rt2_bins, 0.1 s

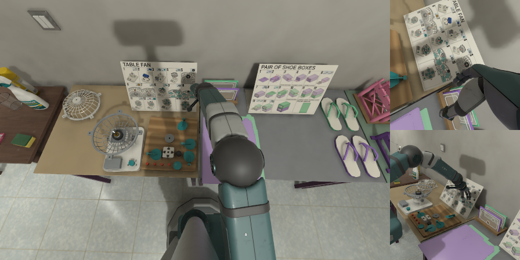R -35 735 200, 22 12 -97, -43 90 1, 71, tips 15 4 125, 21 90 125, 4 90 125. Base. Head 90 65. Camera -57 234 884, 0 42 -91, 100 0 0

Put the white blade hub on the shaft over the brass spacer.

0 128 128 128 128 128 128 67 128 128 128 128 128 128 128 128 128 112 128 128 128 128
